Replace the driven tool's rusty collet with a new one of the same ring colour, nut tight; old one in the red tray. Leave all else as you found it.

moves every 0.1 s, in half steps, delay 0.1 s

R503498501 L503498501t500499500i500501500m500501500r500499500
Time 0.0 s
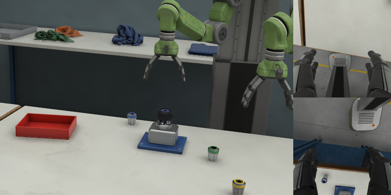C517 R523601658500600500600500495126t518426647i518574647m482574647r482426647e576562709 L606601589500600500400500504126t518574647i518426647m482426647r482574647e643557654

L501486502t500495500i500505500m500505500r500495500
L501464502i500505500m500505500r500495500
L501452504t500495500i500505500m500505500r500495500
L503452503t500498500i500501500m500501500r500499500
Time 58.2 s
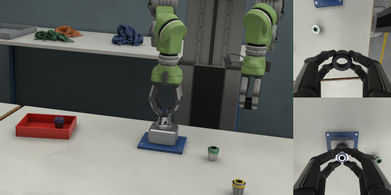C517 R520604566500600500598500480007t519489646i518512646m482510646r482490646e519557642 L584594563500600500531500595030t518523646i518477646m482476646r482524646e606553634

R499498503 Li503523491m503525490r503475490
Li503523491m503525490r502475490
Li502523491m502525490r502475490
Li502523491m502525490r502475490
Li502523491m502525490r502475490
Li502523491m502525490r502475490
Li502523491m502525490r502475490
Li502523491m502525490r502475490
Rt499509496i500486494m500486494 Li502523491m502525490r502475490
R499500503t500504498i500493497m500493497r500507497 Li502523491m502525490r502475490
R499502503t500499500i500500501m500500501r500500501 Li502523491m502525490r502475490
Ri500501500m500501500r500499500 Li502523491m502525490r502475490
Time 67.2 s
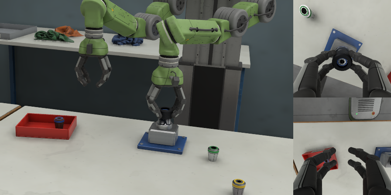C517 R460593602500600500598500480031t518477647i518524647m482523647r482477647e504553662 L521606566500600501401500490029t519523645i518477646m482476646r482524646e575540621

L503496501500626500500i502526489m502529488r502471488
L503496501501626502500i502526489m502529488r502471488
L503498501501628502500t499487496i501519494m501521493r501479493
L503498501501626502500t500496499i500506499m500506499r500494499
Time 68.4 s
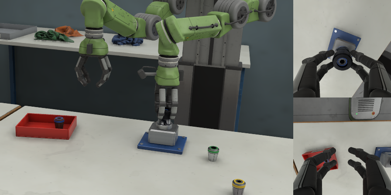C517 R460593602500600500598500480031t518477647i518524647m482523647r482477647e504553662 L520606566501600500488500599041t519529646i518472646m482471647r482529647e574533621

L503498503500446500500t499501500m500499500r500501500
L503498503500402500500t499502500
L503498503498380501500m500499500
L503498501498376501500
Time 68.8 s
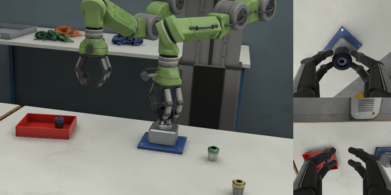C517 R460593602500600500598500480031t518477647i518524647m482523647r482477647e504553662 L521606566501600500445500584044t518530646i518470646m482470647r482530647e574534621

L503500503500376500500
L503498501500376500500
L503498501500374500500
L503498501500374500500
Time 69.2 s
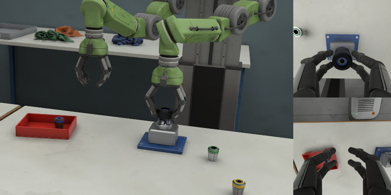C517 R460593602500600500598500480031t518477647i518524647m482523647r482477647e504553662 L521606566500600500401500511045t518531646i518470646m482469647r482530647e575538621

L503498503500376500500
L503498501500376500500
L503498501500376500500
L503498501499376498500
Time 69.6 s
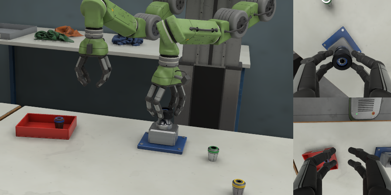C517 R460593602500600500598500480031t518477647i518524647m482523647r482477647e504553662 L521606566500600501429500430045t518531646i518470646m482469647r482530647e575541621

L503498503499374498500
L501498504500374500500
L501500504500376500500
L503498501500376500500
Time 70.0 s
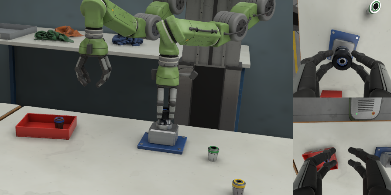C517 R460593602500600500598500480031t518477647i518524647m482523647r482477647e504553662 L520605566500600500510500400045t518531646i518470646m482469647r482530647e575543621

L503498501498376501500
L503498501500376500500
L503498503500374500500
L503498501500374500500
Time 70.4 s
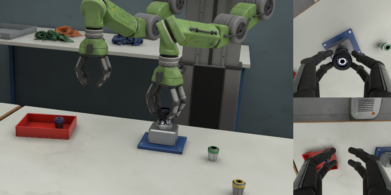C517 R460593602500600500598500480031t518477647i518524647m482523647r482477647e504553662 L520605566500600500583500444045t518531646i518470646m482469647r482530647e575546621

L503498501500376500500
L503498501500376500500
L503498501500376500500
L503498501500376500500
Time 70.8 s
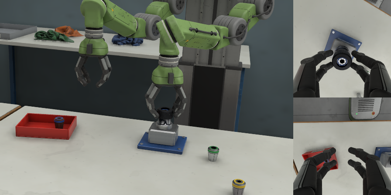C517 R460593602500600500598500480031t518477647i518524647m482523647r482477647e504553662 L521606566500600500596499529045t518531646i518470646m482469647r482530647e575547621

L503498501500374500500
L503498503500384500500t500498500i500502500m500503500r500497500
L503498503498418501500t500496500i500504500m500505500r500495500
L503498501498456501500
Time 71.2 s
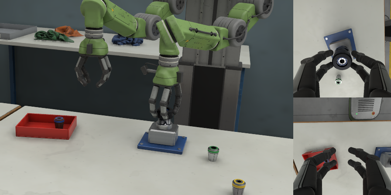C517 R460593602500600500598500480031t518477647i518524647m482523647r482477647e504553662 L520605566500600500543500590043t518530646i518470646m482470647r482529647e575548621

Lt500496500i500504500m500505500r500495500
L503496501500510500500t500496500i500504500m500504500
L503498503500558500500t500499501r500500499
L503498501500600500500t500492498i500513497m500513496r500486496
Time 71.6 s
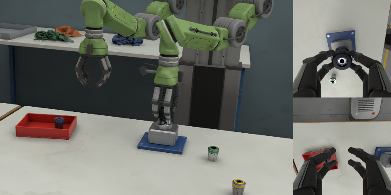C517 R460593602500600500598500480031t518477647i518524647m482523647r482477647e504553662 L521605566500600500539500592036t518526646i518474646m482475647r482526647e575549621

L503500501500622500500t500484495i500524492m500524491r500475491
L503498503500626500500t500481492i500528488m500528488r500471488
L503498503500628500500t500482494i500526490m500525490r500473490
L503498503500628500500t500485495i500523491m500523491r500477491
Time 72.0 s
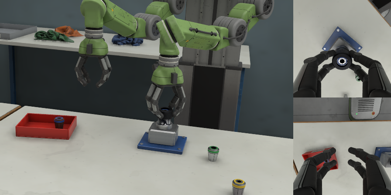C517 R460593602500600500598500480031t518477647i518524647m482523647r482477647e504553662 L521606566500600500595500532032t519524646i518476646m482477646r482523646e575548621

L503498503500626500500t499487495i500521492m500521492r500479492
L503498503500626500500t499488496i500520493m500520493r500480493
L503498503500626500500i500519493m500519493r500481493
L503498503500626500500t499489496
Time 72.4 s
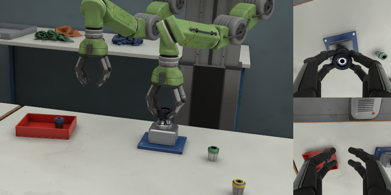C517 R460593602500600500598500480031t518477647i518524647m482523647r482477647e504553662 L520606566500600500584500446032t519524646i518476646m482477646r482523646e575547621

L503498503500628500500r500481494
L503498503500626500500
L505498502500626500500
L504498500500626500500
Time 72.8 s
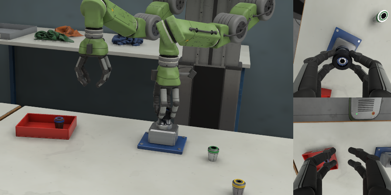C517 R460593602500600500598500480031t518477647i518524647m482523647r482477647e504553662 L520606566500600500510500401032t519524646i518476646m482477646r482523646e575545621

L504498500500626500500t500487496i500519493r500480493
L504498500500628500500
L504498500500628500500
L504498500500626500500
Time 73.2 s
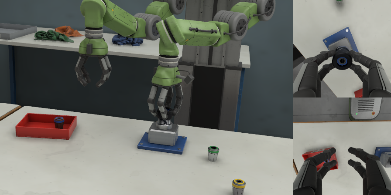C517 R460593602500600500598500480031t518477647i518524647m482523647r482477647e504553662 L520606566500600500428501430032t519524646i518476646m482477646r482523646e575543621

L503498501500626500500
L503498501500626500500
L503498501500626500500
L503498501501626502500
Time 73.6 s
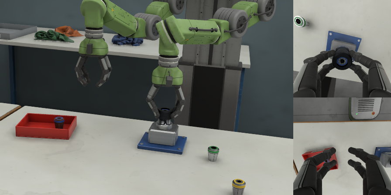C517 R460593602500600500598500480031t518477647i518524647m482523647r482477647e504553662 L521606566501600500401501512032t519524646i518476646m482477646r482523646e575541621

L503498501501628502500
L503498501500628500500t499491498i500514496m500514496r500486496
L503498501498626501500t500497499i500504499m500504499r500496499
L503498501500614500500t500501500i500499500m500499500r500501500
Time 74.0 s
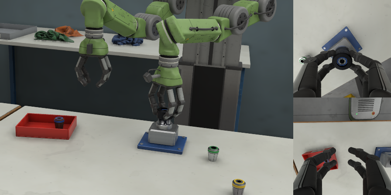C517 R460593602500600500598500480031t518477647i518524647m482523647r482477647e504553662 L521606566501600500448500585033t519525646i518476646m482477646r482524646e575538621

L503498501500572500500t500501500i500499500m500499500r500501500
L501498502500528500500t500502500i500499500m500498500r500501500
Lt500502500i500498500m500498500r500502500
Lt500504500i500497500m500497500r500503500
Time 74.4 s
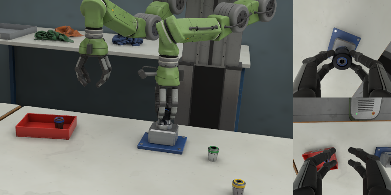C517 R460593602500600500598500480031t518477647i518524647m482523647r482477647e504553662 L521606566501600500489500599037t519527646i518473646m482474646r482526646e575536621

Lt500502500m500497500r500503500
R503494501 L503494501500488500500
L503494501500446500500i500499500m500497500r500502500
L503496501500402500500t499501500i500499500
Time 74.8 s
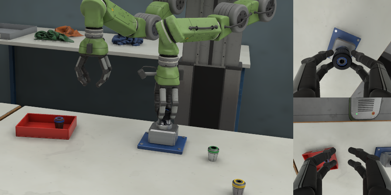C517 R460593602500600500598500480031t518477647i518524647m482523647r482477647e504553662 L520605566501600500482500598043t519529646i518471646m482471646r482529646e575536621

L503500503500380500500i500499500
L503498503498376501500i500499500r500501500
L503498503498376501500
L503500503500376500500
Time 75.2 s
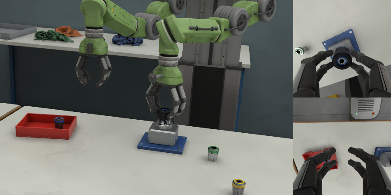C517 R460593602500600500598500480031t518477647i518524647m482523647r482477647e504553662 L520605566500600500415500552044t518530646i518470646m482469646r482530646e575539621

L503500501500376500500t500501500
L503498501500374500500
L503498501500374500500
L503498501500376500500
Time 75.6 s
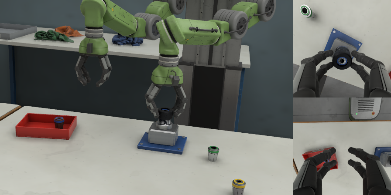C517 R460593602500600500598500480031t518477647i518524647m482523647r482477647e504553662 L520605566500600500406500467045t518531646i518470646m482469646r482531646e575542621

L503498501500376500500
L503498503500376500500
L503498503500376500500
L503498501499376498500
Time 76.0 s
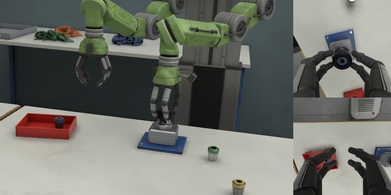C517 R460593602500600500598500480031t518477647i518524647m482523647r482477647e504553662 L521605566500600500465500406045t518531646i518470646m482469646r482531646e575544621

L503498501499374498500
L503498501500374500500
L503498501500376500500
L503498501500376500500
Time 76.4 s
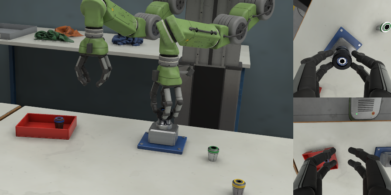C517 R460593602500600500598500480031t518477647i518524647m482523647r482477647e504553662 L521605566500600500551500414045t518531646i518470646m482469646r482531646e575546621

L503498503500374500500
L503500503500374500500
L503498501498376501500
L503498501498376501500
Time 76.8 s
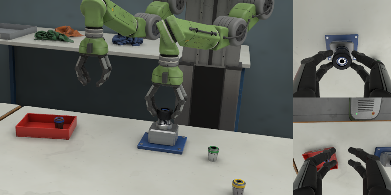C517 R460593602500600500598500480031t518477647i518524647m482523647r482477647e504553662 L521605566500600500599500486045t518531646i518470646m482469646r482531646e575547621

L503498503500376500500
L503498503500376500500
L503498501500374500500
L501498502500384500500t500498500i500503500m500503500r500497500
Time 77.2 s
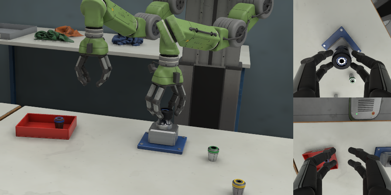C517 R460593602500600500598500480031t518477647i518524647m482523647r482477647e504553662 L521605566501600500574500567045t518531646i518470646m482469646r482531646e575549621

L503500501500418500500t500496500i500504500m500505500r500495500
L503498501500456500500i500504500
Lt500496500i500504500m500505500r500495500
L503498501498510501500t500496500i500504500m500504500
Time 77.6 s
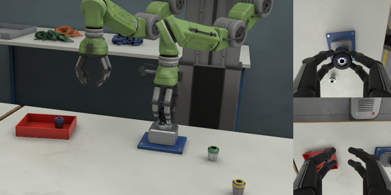C517 R460593602500600500598500480031t518477647i518524647m482523647r482477647e504553662 L521605566501600501532499595038t518527646i518473646m482474646r482526646e575549621

L503498503498558501500t500496500i500499500m500500501r500501500
L503498503500602500500t500492498i500513496m500513496r500487496
L503498501500622500500t500485495i500524491m500524491r500475491
L503498501500626500500t500482493i500529488m500530487r500472489
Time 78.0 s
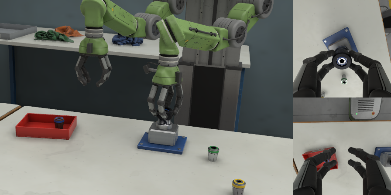C517 R460593602500600500598500480031t518477647i518524647m482523647r482477647e504553662 L521605566501600500572500569033t518524646i518475646m482476647r482524646e575549621

L503498501500626500500t500483494i500526490m500527489r500474490
R503498503 L503498503500628500500t500486495i500523492m500524491r500477492
L503498503500626500500t499487495i500521492m500522491r500478492
L503498503502626499500t499488496i500520493m500521492r500480493
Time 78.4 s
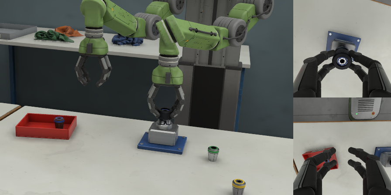C517 R460593602500600500598500480031t518477647i518524647m482523647r482477647e504553662 L520605566500600500599500487031t519523646i518476645m482477646r482523646e575548621

L503498503502626499500i500520494m500520493
L503498503501628502500
L503498503501628502500i500519494r500481494
L503498503500626500500t499488496
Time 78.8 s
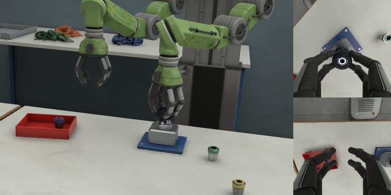C517 R460593602500600500598500480031t518477647i518524647m482523647r482477647e504553662 L520605566500600500552500414031t519524646i518476646m482477646r482523646e575547621

L503498503500626500500
L503498501500626500500t500489496m500519493r500482494
L503498501500626500500
L503498501500626500500
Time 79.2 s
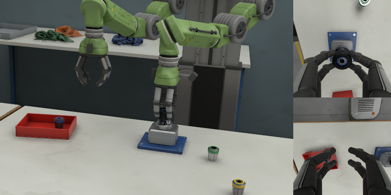C517 R460593602500600500598500480031t518477647i518524647m482523647r482477647e504553662 L520606566500600500466500406032t519524646i518476646m482477646r482523646e575545621

L504498500500626500500
L504498500500626500500e499482498
L503498501500628500500
L503498501501628502500
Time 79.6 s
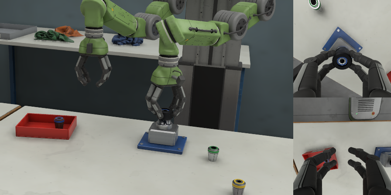C517 R460593602500600500598500480031t518477647i518524647m482523647r482477647e504553662 L520606566501600500405501468032t519524646i518476646m482477646r482524646e575543621

L503498501501626502500
L503498501500626500500
L503498501500626500500
L503498501500626500500t499492498i501513496m501514496r501487496
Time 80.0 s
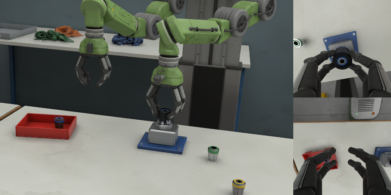C517 R461593602500600500598500480031t518477647i518524647m482523647r482477647e504553662 L521606566501600500416500554032t519524646i518476646m482477646r482524646e575540621

L503498501500628500500t500498499i500504499m500504499r500496499
L503498501500616500500t500501500i500499500m500499500r500501500
L503498501500572500500t500501500i500499500m500499500r500501500
Lt500501500i500498500m500498500r500501500
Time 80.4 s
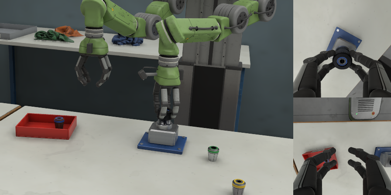C517 R460593602500600500598500480031t518477647i518524647m482523647r482477647e504553662 L521606566501600500484500599035t519526646i518475646m482475646r482526646e575537621

L503498503501504502500t500502500i500498500m500498500r500501500
Lt500504500i500496500m500496500r500503500
Li500497500r500503500
Lt500501500m500497500
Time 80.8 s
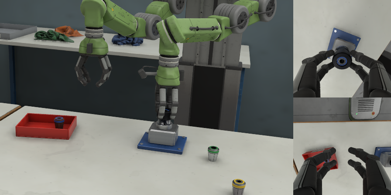C517 R460593602500600500598500480031t518477647i518524647m482523647r482477647e504553662 L521606566500600500489500599041t519529646i518472646m482472647r482528646e575537621

Lt500501500i500499500m500498500r500502500
L503500501t499501500i500499500m500498500
L503502501
hold
Li500499500
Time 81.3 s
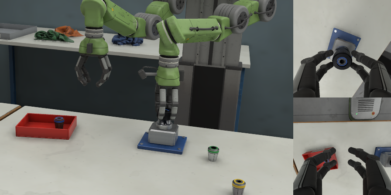C517 R460593602500600500598500480031t518477647i518524647m482523647r482477647e504553662 L521606566500600500488500599044t518530646i518470646m482469647r482530646e575537621

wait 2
L503498503500470500500
L501498504500422500500
L501500502500388500500
L503498501500376500500
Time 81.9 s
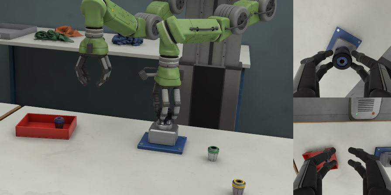C517 R460593602500600500598500480031t518477647i518524647m482523647r482477647e504553662 L521606566500600500465500594045t518530646i518469646m482469647r482530646e575538621

L503498501499374498500
L503498503499374498500
L503498501498376501500
L503498503498376501500
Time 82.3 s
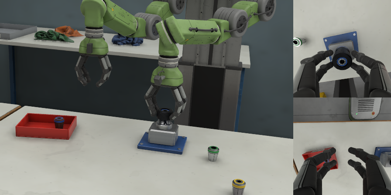C517 R460593602500600500598500480031t518477647i518524647m482523647r482477647e504553662 L521606566501600500405501532045t518531646i518469646m482469647r482530646e575541621

L503500503500376500500
L503498501500376500500
L503498501500376500500
L503498501500374500500
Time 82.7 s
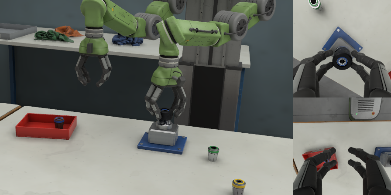C517 R461593602500600500598500480031t518477647i518524647m482523647r482477647e504553662 L521606566500600500415500447045t518531646i518469646m482469647r482530646e575543621

L501498502500374500500
L503498501500376500500
L503498503500376500500
L503500503500376500500
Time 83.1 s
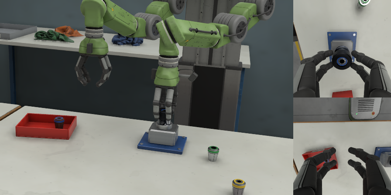C517 R460593602500600500598500480031t518477647i518524647m482523647r482477647e504553662 L520606566500600500487500401045t518531646i518469646m482469647r482530646e575545621

L503498501500376500500
L503498501500376500500
L503498501500374500500
L503500503500374500500
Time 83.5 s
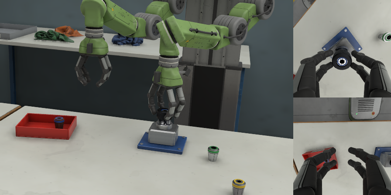C517 R461593602500600500598500480031t518477647i518524647m482523647r482477647e504553662 L521606566500600500568500427045t518531646i518469646m482469647r482530646e575547621

L503498501500376500500
L503498501500376500500
L503498501500374500500
L503498503500374500500
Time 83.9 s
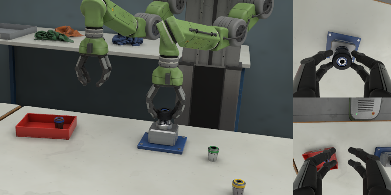C517 R460593602500600500598500480031t518477647i518524647m482523647r482477647e504553662 L521606566500600500600500507045t518531646i518469646m482469647r482530646e575548621

L503498503500376500500
L503498501500376500500
L503498501500400500500t500496500i500504500m500505500r500496500
L503498501500438500500
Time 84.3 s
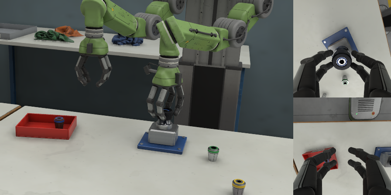C517 R460593602500600500598500480031t518477647i518524647m482523647r482477647e504553662 L521606566500600500557499582045t518531646i518469646m482469647r482530646e575549621

L501498502498474501500m500505500r500496500
Lt500496500i500504500m500505500r500496500
L503498503500532500500i500504500r500496500
L503498503500582500500i500505499m500506499r500495499
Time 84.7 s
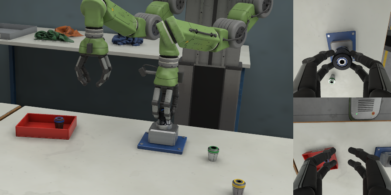C517 R460593602500600500598500480031t518477647i518524647m482523647r482477647e504553662 L520606566500600500532500595037t518526646i518473646m482474647r482526646e575549621

L503500501500616500500t500491497i500516495m500517494r500484495
L503500501500626500500t500485494i500524491m500525490r500477491
L503498503500626500500t500484495r500476491
L503498503500626500500t500484495i500523492m500525491r500475491
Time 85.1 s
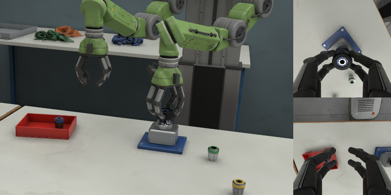C517 R460593602500600500598500480031t518477647i518524647m482523647r482477647e504553662 L520606566500600500586500552032t519524646i518476645m482477646r482524646e575549621

L503498503500626500500i500524491m500525490
L503498503500626500500t499485495i500523492m500524491r500477492
L503498503500628500500t499486495i500522492m500523491r500478492
L503498503500628500500t499487496i500521493m500522492r500479493
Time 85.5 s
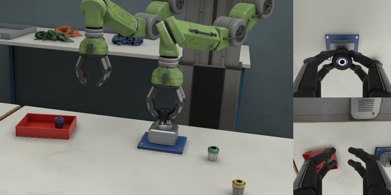C517 R460593602500600500598500480031t518477647i518524647m482523647r482477647e504553662 L520606566500600500594500466031t519523646i518476645m482477646r482523646e575548621

L503498503500626500500i500520493m500521492
L503498503500626500500r500480493
L503498503500626500500t499487496i500519494m500521493
L503498501500626500500
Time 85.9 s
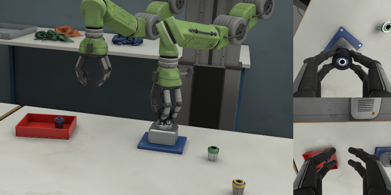C517 R460593602500600500598500480031t518477647i518524647m482523647r482477647e504553662 L520606566500600500532500405031t519524646i518476645m482477646r482524646e575546621

L503498501500626500500
L503498501500628500500t500488496m500520493r500481494
L503498501500626500500i500518494
L503498501500626500500e499480498
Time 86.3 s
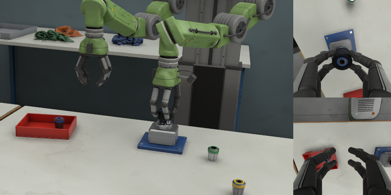C517 R461593602500600500598500480031t518477647i518524647m482523647r482477647e504553662 L520606566501600500446500416032t519524646i518476646m482477646r482524646e575545621

L503498501501626502500m500519493r500482494
L503498501501626502500
L503498501500626500500
L503498501500628500500
